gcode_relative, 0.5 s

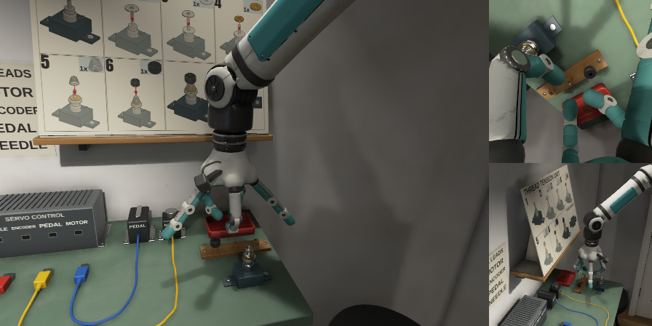R 373 529 88, -1 -1 -100, 91 41 -1, 31, tips 0 -24 133, 111 -36 131, 13 19 133, -14 19 133, -113 -37 129. Camera -93 435 368, 94 13 -31, 16 -99 5

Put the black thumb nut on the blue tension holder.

G91 G1 X20.3 Y24.2 Z-47.2 A0.0 B0.0 C0.0 S30.4
